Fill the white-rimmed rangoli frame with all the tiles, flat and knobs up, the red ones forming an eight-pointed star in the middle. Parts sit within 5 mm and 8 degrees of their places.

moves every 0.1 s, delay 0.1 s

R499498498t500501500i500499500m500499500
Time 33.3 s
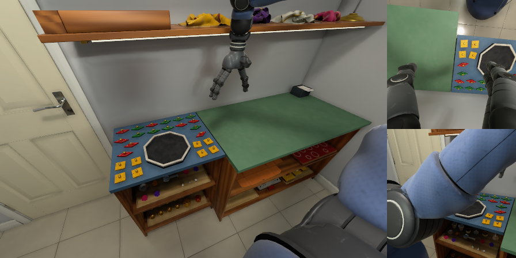C539 R545574412501600500408501462152t500408677i515590678m485590678e622466337 E478539

R501500493t500509500i500491500m500491500
R505502484t500512500i500488500m500488500
R508507476501500501500t500511499i500489499m500489499
R510511471t500508499i500490499m500490499
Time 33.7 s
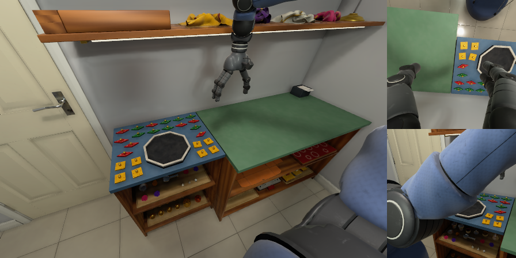C539 R546575408501600500408500462139t500418677i515580679m485580679e625467335 E478539

R510517471t500507500i500489500m500489500e516502486
R509520474t500506500i500488500m500488500e511500488
R506521477t500506500i500488500m500488500
R506524481499500500500t500507500i500488500m500488500
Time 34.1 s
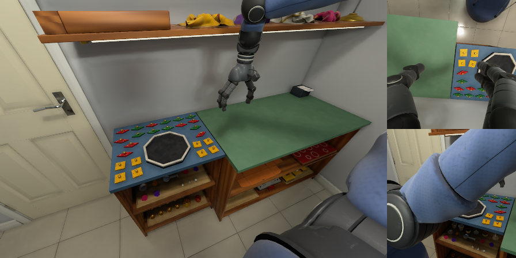C539 R550583397500600501408500462116t500427677i515566678m485566678e632468330 E478539

R506526485t500508500i500488500m500488500
R504527488t500508500i500488500m500488500
R502525492t500509500i500488500m500488500
R500521495t500509500i500488500m500488500
